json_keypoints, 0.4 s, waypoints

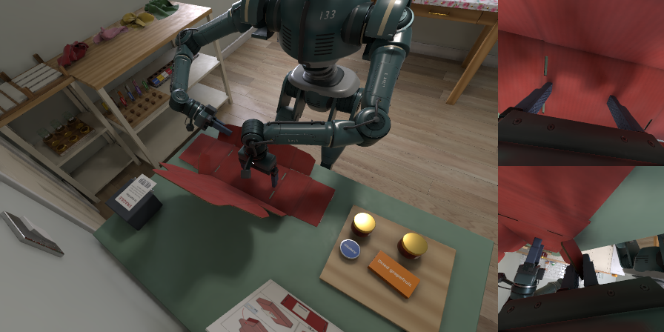R 403 -164 52, -19 81 -55, -80 -46 -40, 9. L 500 32 16, 0 -1 -100, 0 -100 1, 103. Base. Camera 855 338 704, -43 -42 -80, -55 82 -14
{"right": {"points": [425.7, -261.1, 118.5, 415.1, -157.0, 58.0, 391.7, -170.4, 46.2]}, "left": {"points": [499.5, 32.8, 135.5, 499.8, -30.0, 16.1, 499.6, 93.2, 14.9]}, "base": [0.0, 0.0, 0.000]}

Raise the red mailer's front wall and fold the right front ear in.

{"right": {"points": [422.0, -268.7, 114.1, 430.7, -163.1, 56.3, 404.4, -165.3, 54.3]}, "left": {"points": [499.3, 33.2, 118.8, 498.3, -29.3, -0.7, 499.0, 93.8, -1.7]}, "base": [-0.1, 0.0, 0.000]}
